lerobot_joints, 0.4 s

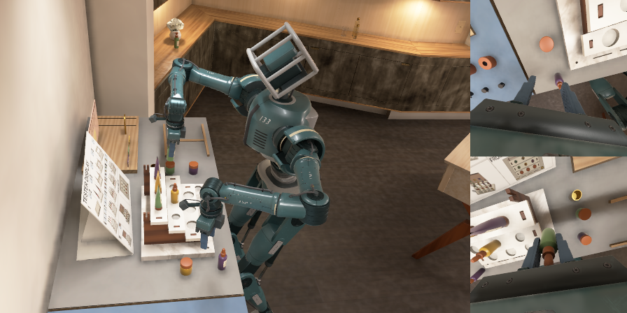R joints 102 35 -96 111 95 -88 90, 423 -114 186, 8 -3 -100, -25 -97 1, 29. L joints 107 70 -109 109 95 -85 -3, 418 343 148, 0 0 -100, -67 -75 0, 50. Torso joints 438. Base. Camera 794 1261 1188, -35 -74 -58, -93 36 10
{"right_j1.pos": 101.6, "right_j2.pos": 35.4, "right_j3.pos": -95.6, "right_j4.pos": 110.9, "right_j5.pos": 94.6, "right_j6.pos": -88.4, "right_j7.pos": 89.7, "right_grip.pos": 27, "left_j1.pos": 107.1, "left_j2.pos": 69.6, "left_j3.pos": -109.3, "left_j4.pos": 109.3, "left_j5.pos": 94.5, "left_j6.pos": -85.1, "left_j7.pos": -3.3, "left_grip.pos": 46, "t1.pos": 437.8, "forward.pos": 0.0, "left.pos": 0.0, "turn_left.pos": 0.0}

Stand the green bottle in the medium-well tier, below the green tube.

{"right_j1.pos": 101.7, "right_j2.pos": 35.6, "right_j3.pos": -95.5, "right_j4.pos": 111.0, "right_j5.pos": 94.5, "right_j6.pos": -88.3, "right_j7.pos": 89.6, "right_grip.pos": 1, "left_j1.pos": 107.1, "left_j2.pos": 69.5, "left_j3.pos": -109.3, "left_j4.pos": 109.3, "left_j5.pos": 94.6, "left_j6.pos": -85.1, "left_j7.pos": -3.2, "left_grip.pos": 46, "t1.pos": 437.8, "forward.pos": 1.0, "left.pos": 0.1, "turn_left.pos": 3.2}
